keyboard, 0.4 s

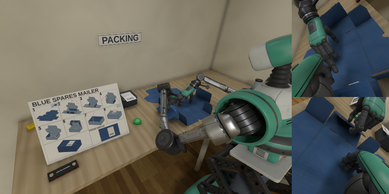R 318 639 961, -1 100 0, -89 -1 -46, 74, tips 15 1 124, 21 92 125, 4 88 124, -12 92 122, -28 93 108. L 202 602 849, 1 100 2, -70 3 -72, 31, tips 11 -14 112, 16 -77 107, 6 -44 74, -10 -40 66, -21 -39 60. Base. Camera 1456, 2 52 85, 100 -3 0

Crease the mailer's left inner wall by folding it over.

R> x3 L> a27 r67 s22 i1 e1 j1 thumb 1 1 0
